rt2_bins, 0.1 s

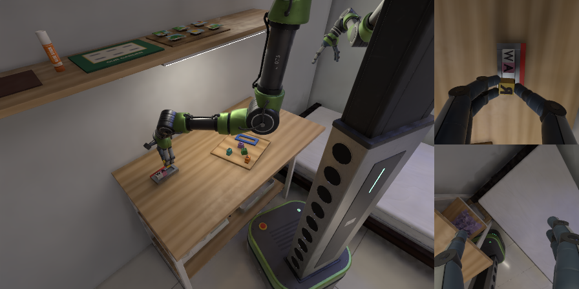R 599 -519 250, 4 -2 -100, -24 -97 1, 126, tips 0 -75 146, 12 74 147, -12 74 147. L 342 572 86, -7 11 -99, 95 31 -3, 20, tips 0 19 145, 12 -18 146, -12 -18 147. Base. Camera -402 592 757, 72 -26 -65, -39 -92 -6

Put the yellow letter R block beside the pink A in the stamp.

0 128 128 128 128 128 128 0 128 128 128 128 128 128 128 128 128 128 128 126 128 128 129 245 128 128 128 128 128 128 128 128 128 128 128 128
